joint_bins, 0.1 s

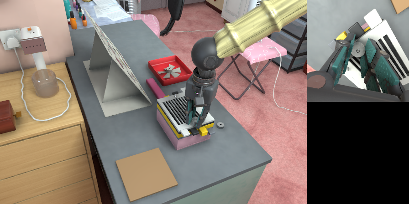R joints 148 23 29 115 -43 -51 121, 653 -139 120, 0 1 -100, 97 25 1, 22. Torso joints 505. Base. Camera 331 394 705, 52 -55 -65, -71 -70 2

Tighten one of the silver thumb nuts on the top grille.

131 120 122 127 140 132 153 0 128 128 128 128
